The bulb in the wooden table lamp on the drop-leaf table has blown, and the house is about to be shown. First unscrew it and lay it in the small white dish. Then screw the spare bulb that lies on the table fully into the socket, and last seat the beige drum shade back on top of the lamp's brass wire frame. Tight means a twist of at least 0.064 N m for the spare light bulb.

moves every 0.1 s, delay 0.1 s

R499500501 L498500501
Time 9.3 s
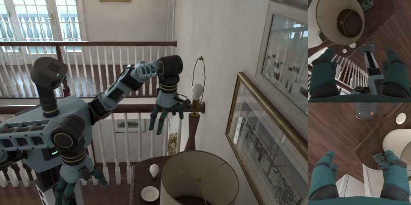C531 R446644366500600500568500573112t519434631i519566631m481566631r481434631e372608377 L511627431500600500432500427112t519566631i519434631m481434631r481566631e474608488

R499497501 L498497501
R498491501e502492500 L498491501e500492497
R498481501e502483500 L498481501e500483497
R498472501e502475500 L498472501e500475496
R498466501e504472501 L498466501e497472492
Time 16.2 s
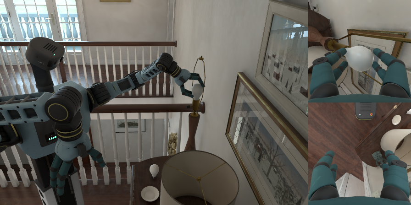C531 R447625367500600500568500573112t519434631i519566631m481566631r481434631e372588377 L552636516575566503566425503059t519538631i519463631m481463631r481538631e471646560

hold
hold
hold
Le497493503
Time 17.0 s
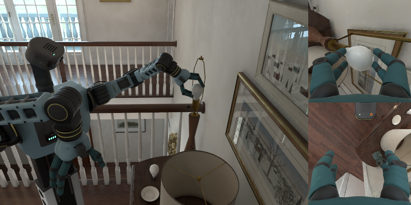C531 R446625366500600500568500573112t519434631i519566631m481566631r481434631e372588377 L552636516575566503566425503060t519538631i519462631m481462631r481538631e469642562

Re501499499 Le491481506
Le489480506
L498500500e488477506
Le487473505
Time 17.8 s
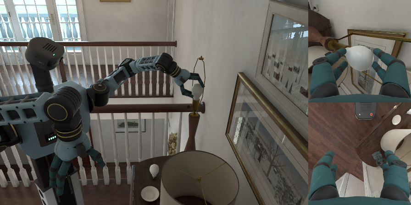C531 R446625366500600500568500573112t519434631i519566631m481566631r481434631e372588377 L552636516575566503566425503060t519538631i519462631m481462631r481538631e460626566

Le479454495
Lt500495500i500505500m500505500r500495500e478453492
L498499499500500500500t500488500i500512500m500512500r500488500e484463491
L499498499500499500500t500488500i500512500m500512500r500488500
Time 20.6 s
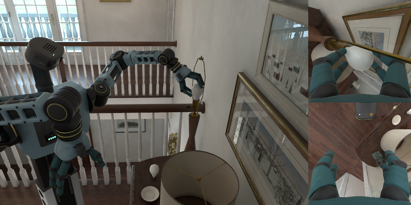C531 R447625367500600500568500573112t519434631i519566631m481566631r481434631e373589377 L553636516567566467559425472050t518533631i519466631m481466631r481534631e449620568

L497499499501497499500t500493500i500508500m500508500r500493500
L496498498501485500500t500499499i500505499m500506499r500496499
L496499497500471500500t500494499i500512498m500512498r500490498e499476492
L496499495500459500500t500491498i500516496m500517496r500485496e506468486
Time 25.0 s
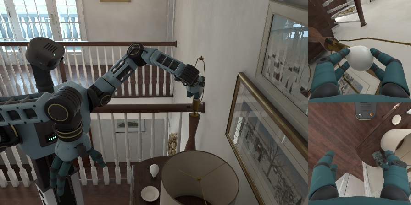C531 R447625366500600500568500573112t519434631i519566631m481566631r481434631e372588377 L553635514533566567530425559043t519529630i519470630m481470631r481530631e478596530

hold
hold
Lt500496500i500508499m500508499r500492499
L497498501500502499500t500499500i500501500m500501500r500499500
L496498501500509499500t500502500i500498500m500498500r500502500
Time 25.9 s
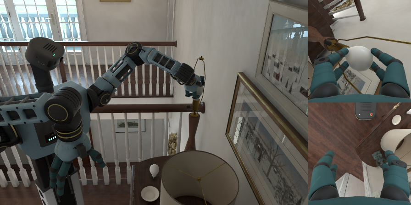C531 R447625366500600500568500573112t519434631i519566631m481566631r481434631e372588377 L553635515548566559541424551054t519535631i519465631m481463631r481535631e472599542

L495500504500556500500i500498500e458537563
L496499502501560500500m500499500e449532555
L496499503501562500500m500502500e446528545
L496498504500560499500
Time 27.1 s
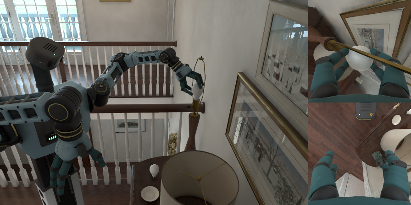C531 R447625367500600500568500573112t519434631i519566631m481566631r481434631e373588377 L552635517568565467559424471044t519530631i519469631m481468632r481531632e449620568

L497499495500460500500t500490497i500515496m500517495r500483495e508471487
L497498494500449500500m500516496r500483496e523468478
L498498493500442499500e541469468
L499498493500438498500i500513497e555472456
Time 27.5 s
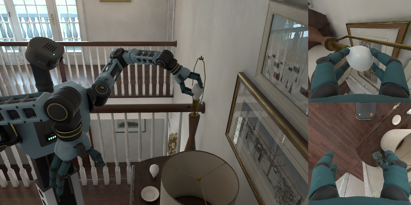C531 R446625366500600500568500573112t519434631i519566631m481566631r481434631e372588377 L552635516574567500567426499042t519529630i519471631m481469631r481531631e454610563

L501498495500436498500e560472444
L501498496500439498500e554470435
L501498496500443498500
L500499495501453499500
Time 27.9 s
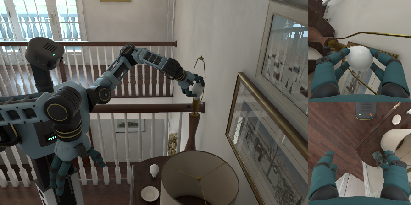C531 R447625366500600500568500573112t519434631i519566631m481566631r481434631e372588377 L553635515557566548551425542042t519528630i519470631m481468631r481530631e472601544

L500499496501464499500t500494499i500511498m500513498r500487498
L499499497501478499500t500498499i500504499m500505499r500495499
L498499500500490499500t500501500i500499500m500499500r500501500
L497499502500504499500t500503500i500497500m500497500r500503500
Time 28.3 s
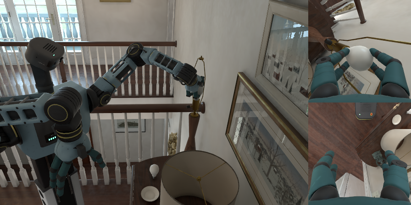C531 R447625366500600500568500573112t519434631i519566631m481566631r481434631e372588377 L553635514535566567531425558043t519529630i519470631m481468631r481531631e478597531

L496499503500516499500t500505500i500495500m500495500r500505500
L495499504501529499500t500508500i500493500m500493500r500507500
L494499505501540500500t500506501m500494500
L494499505500551500500m500497500r500503500e466530564
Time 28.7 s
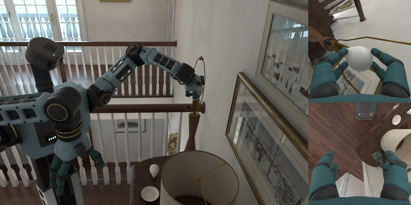C531 R446625366500600500568500573112t519434631i519566631m481566631r481434631e372588377 L553635515547565559540424552055t519536630i519464631m481462631r481536631e473600542

L494499504500558500500m500501500e455533564
L495499503500562500500e446531557
L495499503500563500500e446531547
L496499504500560500500i500500501
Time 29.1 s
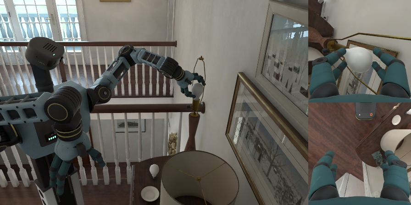C531 R446625367500600500568500573112t519434631i519566631m481566631r481434631e372588377 L552635516572566520564425517059t519538631i519462630m481461631r481538631e457610561

L498498505499556499500
L500498505499547498500
L501498504499537498500t499495500i500505500m500505500r500495500
L500498502500523499500t499488500i500512500m500512500r500488500
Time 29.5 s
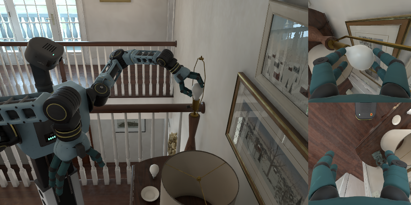C531 R446625366500600500568500573112t519434631i519566631m481566631r481434631e373588377 L552635516571566475562425478059t519538631i519462631m481462631r481538631e449620568

L499498501501510500500t500488500i500512500m500512500r500488500
L497498499501496500500t500496500i500508500m500508500r500492500
L496498498501485500500t500498499i500505499m500506499r500496499
L496499497500471500500t500493498i500512497m500513497r500490497e499478493
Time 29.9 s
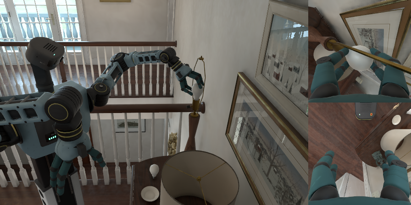C531 R447625367500600500568500573112t519434631i519566631m481566631r481434631e372588377 L552635516568566467559425471046t519530632i519468632m481467631r481531632e449620568

L496499495500460500500t500490497i500516496m500517496r500485496e507471487
L497498494500449499500r500484496e523468478
L498498493500442499500i500514497e540469468
L500498493500438498500e554472457
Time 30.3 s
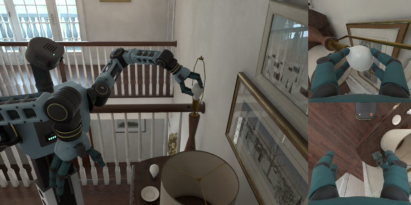C531 R446625366500600500568500573112t519434631i519566631m481566631r481434631e372588377 L552635516574567500567426499043t519529631i519470631m481469631r481531631e454610562

L501498495500437498500e558471444
L501498496500439498500e552469436
L501498496500444498500
L500499495500453498500
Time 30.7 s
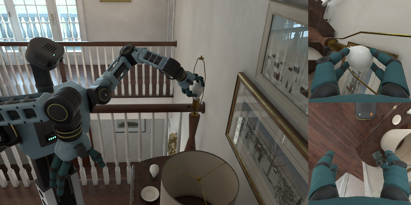C531 R447625366500600500568500573112t519434631i519566631m481566631r481434631e372588377 L553635515557566548551425542042t519529630i519470631m481469631r481530631e472600544

L499499496501464499500
L498499498501477499500
L498499500
hold
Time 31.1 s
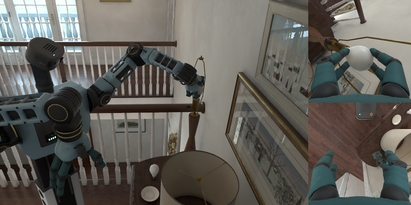C531 R447625366500600500568500573112t519434631i519566631m481566631r481434631e372588377 L553635514534566567531425558042t519529630i519470631m481469631r481530631e478596531

hold
hold
hold
Lt500495499i500508498m500509498r500492498
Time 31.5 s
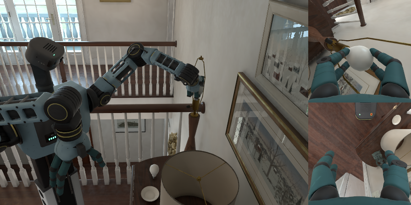C531 R446625367500600500568500573112t519434631i519566631m481566631r481434631e372588377 L553635514533566567530425559042t519529630i519470631m481469631r481530631e478596530

L498499501501502499500t500499500i500501500m500501500r500499500
L497499502501509499500t500502500i500498500m500498500r500502500
L495498503501518499500t500504500i500496500m500496500r500504500
L494498505500530500500t500508500i500493500m500493500r500507500
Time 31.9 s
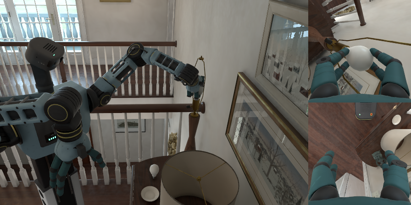C531 R447625366500600500568500573112t519434631i519566631m481566631r481434631e372588377 L553635514537565566532424557046t519530630i519468631m481466631r481532631e477597534

L494499506500541500500i500493500m500493500r500507500
L495499506500550500500i500495500r500504500
L495500504501557500500i500498500e459538563
L495499502501561500500e449532555
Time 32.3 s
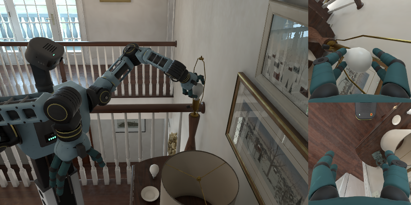C531 R446625367500600500568500573112t519434631i519566631m481566631r481434631e372588377 L552635516562566543554425537059t519537631i519462631m481459631r481538631e467606553

L495499502500562500500m500502500
L496499504500559500500
L498498505499555499500m500503500
L500497505499546499500m500502500
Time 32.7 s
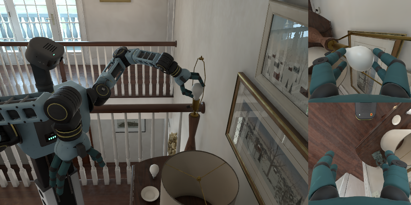C531 R446625366500600500568500573112t519434631i519566631m481566631r481434631e372588377 L552635516575566495566425494060t519538631i519462631m481460631r481538631e451615566

L501497504499537499500t499495500i500505500m500505500r500495500
L500498503500523499500t499488500i500512500m500512500r500488500
L499499501500511499500t500488500i500512500m500512500r500488500
L497499499500496499500t500493500i500511500m500511500r500489500
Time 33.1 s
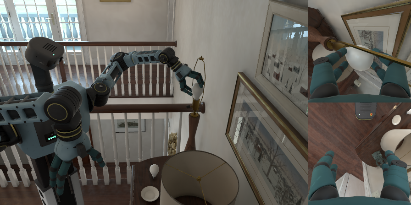C531 R447625367500600500568500573112t519434631i519566631m481566631r481434631e373588377 L553635516567565466558424470046t518530631i519468631m481467631r481532631e450622568

L496498498501485500500t500498500i500505499m500506499r500496499
L496499497501471500500t500494498i500511497m500512497r500490497e500479493
L497499496500460500500t500490498i500516496m500517496r500484496
L497499494500449499500i500515496
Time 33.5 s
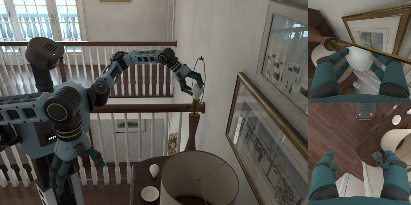C531 R446625366500600500568500573112t519434631i519566631m481566631r481434631e373588377 L552635516572566479563425481043t519530631i519470631m481469631r481531631e450616567

L498498494500443499500t500490498i500513497m500515497
L499498494499439498500
L501498495499438498500e559475448
L501498496499440498500e553472438
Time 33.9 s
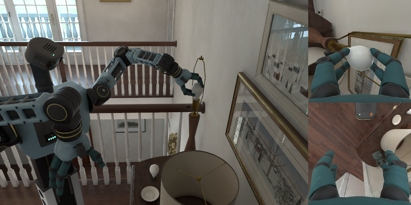C531 R446625366500600500568500573112t519434631i519566631m481566631r481434631e373588377 L552635515571566526563425521042t519529631i519470631m481469631r481530631e464607555

L501499496500444498500e543469432
L500499495500453498500
L499499495500463499500t499493498i500512497m500514497r500488497
L499499497500477499500t500497499i500505499m500506499r500495499
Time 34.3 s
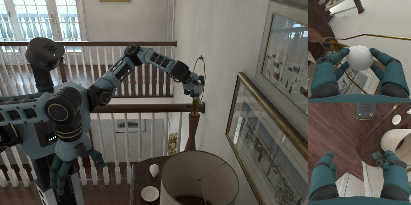C531 R447625366500600500568500573112t519434631i519566631m481566631r481434631e372588377 L553634515544566562538425553042t519528631i519470631m481469631r481530631e476598536

Lt500501500i500499500m500499500r500501500
L497499501501503499500t500503500i500497500m500497500r500503500
L495499503501515499500t500505500i500496500m500496500r500505500
L494499504501528500500t500509500i500493500m500493500r500508500
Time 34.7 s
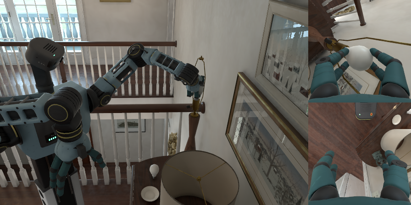C531 R447625366500600500568500573112t519434631i519566631m481566631r481434631e372588377 L553634514536565566531424558047t519531631i519468631m481466631r481532631e477598533

L494499505500539500500t500507500i500493500m500494500
L495499504500549500500i500496500m500495500r500504500e468528561
L495500503500556500500i500499500m500499500r500501500e456528561
L495500503501560500500m500501500e446526556
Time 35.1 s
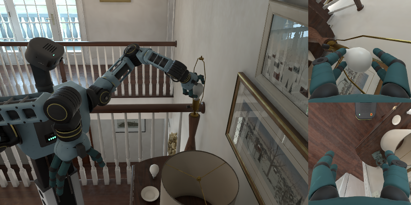C531 R446625367500600500568500573112t519434631i519566631m481566631r481434631e372588377 L553634516561565545553424539060t519538631i519462631m481459631r481538631e467605552

L495499504500562500500m500503500e444528548
L496499505500560500500
L497498505499556500500
L499498505499548499500
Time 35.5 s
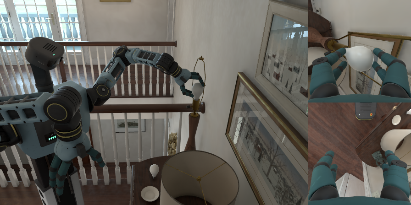C531 R446625366500600500568500573112t519434631i519566631m481566631r481434631e373589377 L552635516575566497566425496060t519538630i519462631m481461631r481538631e451614566

L500498504500539499500t499497500i500503500m500502500r500498500
L500498502500526499500t499488500i500512500m500512500r500488500
L499498501i500512500m500512500
L498498499500499499500t500489500i500512500m500512500r500488500
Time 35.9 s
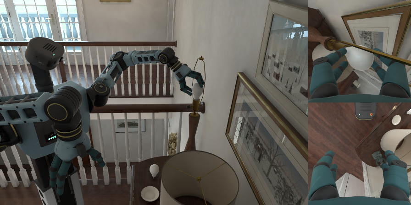C531 R447625367500600500568500573112t519434631i519566631m481566631r481434631e373589377 L552635517568566466559425471048t518532631i519467631m481467631r481533631e450621568

L496498498500487499500t500499500i500503500m500504499r500497499
L496499497500474500500t500495499i500509498m500511498r500491498
L497499496500462500500t500491498i500516496m500517496r500485496e505471488
L497499495500451500500t500490497e519468480
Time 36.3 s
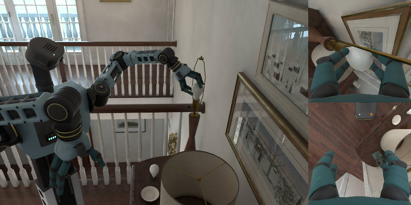C531 R446625367500600500568500573112t519434631i519566631m481566631r481434631e372588377 L552635516572566477562425480044t519530631i519470631m481469631r481531631e449616567

L498498494500444499500m500515496
L499498494500439498500i500514497r500485496
L501498495500437498500t500491498e558470446
L501498496500438498500e554468436
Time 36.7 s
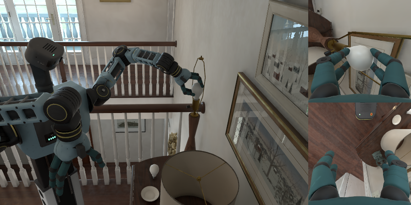C531 R446625366500600500568500573112t519434631i519566631m481566631r481434631e373588377 L552634515571566523563425519043t519529630i519470631m481469631r481530631e463606556

L501499495500442498500
L500499494500451498500
L499499494500462498500
L499499497500475499500
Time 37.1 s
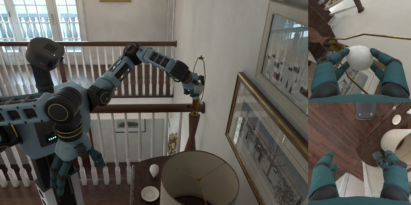C531 R447625366500600500568500573112t519434631i519566631m481566631r481434631e372588377 L553634515544566561539425553043t519529630i519470631m481469631r481529631e476597535

hold
hold
L497499502501499499500
hold
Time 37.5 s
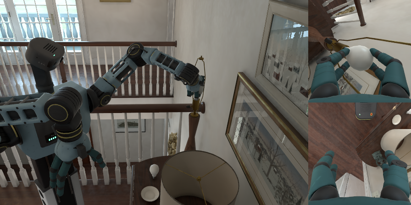C531 R447625366500600500568500573112t519434631i519566631m481566631r481434631e372588377 L553634514534566567530425559042t519529630i519470631m481469631r481530631e478596530

hold
L498499500t500495499i500510498m500510498r500491498
L498499500500502499500t500499500i500502500m500502500r500498500
L497499501500509499500t500502500i500498500m500498500r500501500
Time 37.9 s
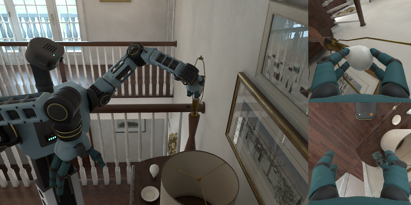C531 R447625366500600500568500573112t519434631i519566631m481566631r481434631e372588377 L553634514534566568529424559043t519529630i519470631m481469631r481530631e478596530

L495499502500518499500t500503500i500496500m500497500r500503500
L494499504501530500500t500507500i500493500m500494500r500507500
L494499506501541500500t500507500i500493500m500493500r500508500
L494499506501550500500t500505501i500495500m500494500r500506500e469535565
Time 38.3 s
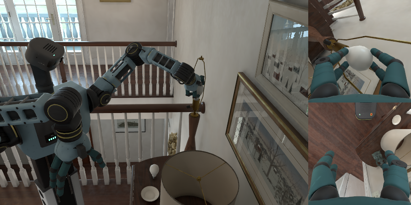C531 R447625366500600500568500573112t519434631i519566631m481566631r481434631e372588377 L553634515548565559541424551053t519535630i519465631m481464631r481535631e472599542

L494500504500557500500i500498500m500496500r500502500e459538564
L495500502500560500500m500499500e450534557
L496499502500562500500m500501500
L497498504500559500500m500502500
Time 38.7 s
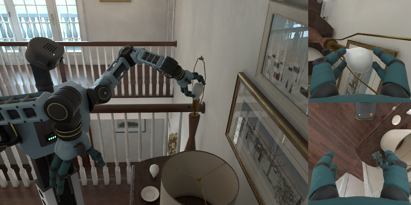C531 R446625367500600500568500573112t519434631i519566631m481566631r481434631e372588377 L552635516573566520564425517060t519538631i519462631m481460631r481538631e457610561

L498498505500555499500
L499497506499546499500
L500498504500537499500t499495500i500505500m500505500r500495500
L500498503500524499500t499488500i500512500m500512500r500488500
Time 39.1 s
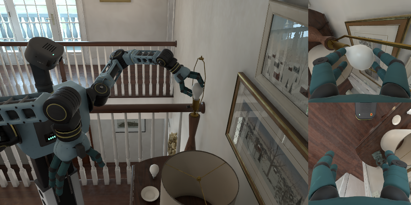C531 R446625366500600500568500573112t519434631i519566631m481566631r481434631e373588377 L552634516571566475562425478060t519538631i519462631m481461631r481538631e449620568

L499499501500511499500t500488500i500512500m500512500r500488500
L497498499500496499500t500493500i500507500m500512500r500489500
L496498498500484500500t500497499i500506499m500504499r500496499
L496499496500471500500t500493497i500513497m500510497r500490497e500479493
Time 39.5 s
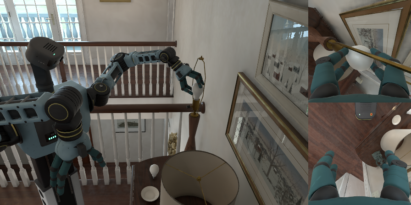C531 R447625367500600500568500573112t519434631i519566631m481566631r481434631e372588377 L552634516568565467559424471047t519531632i519468632m481469632r481530632e449620568

L497499495500460500500t500489497i500518496m500515496r500485496e509473487
L497499494500450500500m500514497
L498498494500442499500
L499498494500438498500i500516496m500512497
